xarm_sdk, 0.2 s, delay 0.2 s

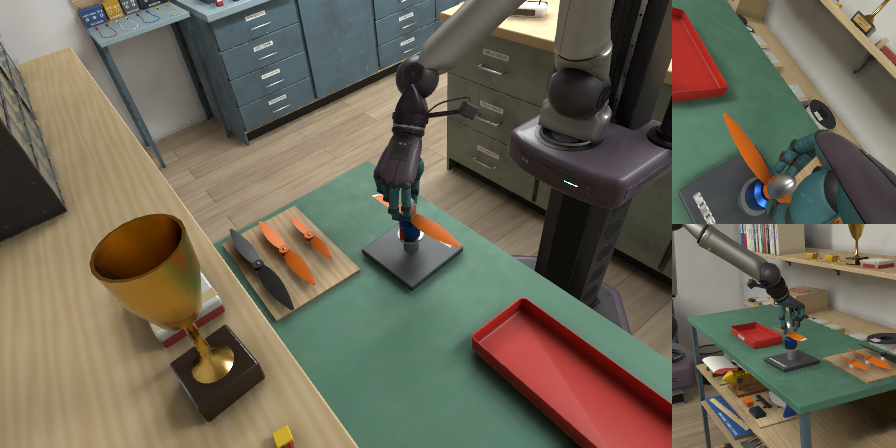R 500 -20 130, -1 0 -100, 87 50 -1, 31, tips 15 24 125, 24 69 125, 6 70 125, -10 39 64, -21 40 57. Camera 905 517 711, -31 -68 -67, -83 53 -15
arm.set_servo_cartesian([499.8, -20.2, 130.3, -179.5, -0.2, 119.7])
arm.set_gripper_position(271)
arm.move_thumb(15.4, 23.9, 124.7)
arm.move_index(24.1, 69.3, 125.1)
arm.move_middle(5.8, 69.7, 125.1)
arm.move_ring(-10.0, 39.3, 64.2)
arm.move_little(-21.4, 39.6, 57.3)

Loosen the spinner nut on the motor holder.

arm.set_servo_cartesian([499.5, -20.6, 131.4, -179.7, 0.2, 87.0])
arm.set_gripper_position(273)
arm.move_thumb(15.4, 23.7, 124.7)
arm.move_index(24.2, 70.1, 125.1)
arm.move_middle(5.8, 69.5, 125.1)
arm.move_ring(-10.0, 40.2, 65.8)
arm.move_little(-20.6, 38.6, 59.6)
